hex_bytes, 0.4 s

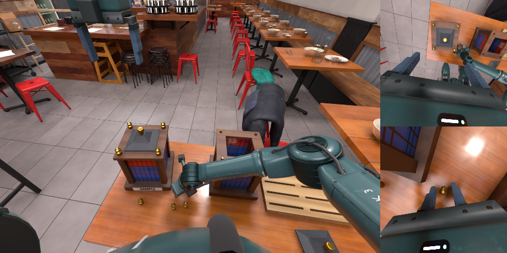R -30 619 312, -18 94 28, 84 0 54, 36. L -183 129 402, 0 100 0, 99 0 -17, 110. Base. Camera 639, 0 66 75, 100 0 0

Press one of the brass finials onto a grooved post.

7FB801809800800800FF5800800800800800800000800800800
